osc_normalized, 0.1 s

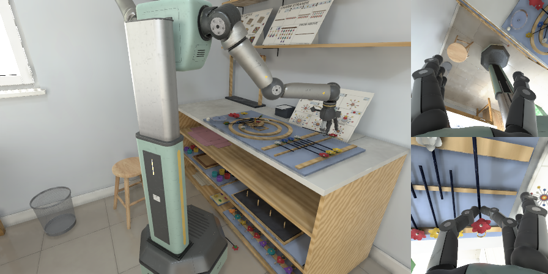R 479 -650 876, 12 -5 -99, 94 -30 13, 0, tips 0 -9 145, 23 80 144, 0 9 146, -23 80 144. L 410 329 1315, 0 0 -100, 0 -100 0, 126, tips 0 76 145, 23 -74 147, 0 -74 147, -23 -74 147. Base. Camera -782 -694 1308, 77 50 -38, 54 -84 -2

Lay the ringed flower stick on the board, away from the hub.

[-0.061, -0.095, -0.033, -0.001, -0.001, -0.057, 0.99, 0.000, 0.000, 0.000, 0.000, 0.000, 0.000, 0.000, 0.000, 0.000, 0.000, 0.000, 0.000, 0.000, -0.002, 0.000, 0.000, 0.000, 0.000, -1.00, 0.000, 0.000, 0.000, 0.000, 0.000, 0.000, 0.000, 0.000, 0.000, 0.000, 0.000, 0.000, 0.000, 0.000, 0.000]
